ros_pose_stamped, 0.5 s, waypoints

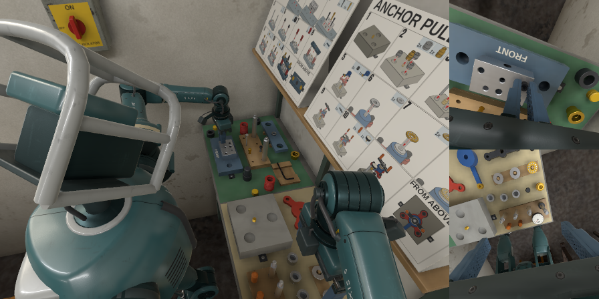R 383 -97 1122, 0 0 -100, 0 -100 0, 110. L 299 537 893, -1 0 -100, -17 98 0, 11. Base. Camera 202 -268 1605, 9 72 -69, 99 -16 -3
right_pose: {position: {x: 0.3826, y: -0.0972, z: 1.1222}, orientation: {x: -1.000, y: 0.001, z: 0.000, w: 0.000}}
right_gripper: {position: 0.1100}
left_pose: {position: {x: 0.2991, y: 0.5371, z: 0.8930}, orientation: {x: 0.087, y: -0.996, z: 0.001, w: 0.003}}
left_gripper: {position: 0.0106}
base: {forward: 0.0000, left: 0.0000, turn_left: 0.000}

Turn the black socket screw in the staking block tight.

right_pose: {position: {x: 0.3830, y: -0.0968, z: 1.1220}, orientation: {x: -1.000, y: 0.001, z: 0.000, w: 0.000}}
left_pose: {position: {x: 0.2997, y: 0.5378, z: 0.8930}, orientation: {x: 0.117, y: -0.993, z: 0.001, w: 0.003}}
left_gripper: {position: 0.0256}
